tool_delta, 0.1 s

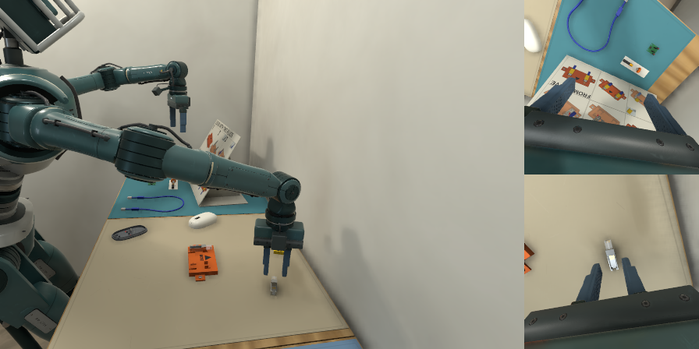R 62 454 698, 0 100 1, 100 0 -4, 33. L -310 234 1295, 0 100 0, -52 0 86, 110. Base. Camera 508, 2 30 95, 100 -7 0

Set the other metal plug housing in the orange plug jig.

R500501501500500501500 L500500500 B500500500
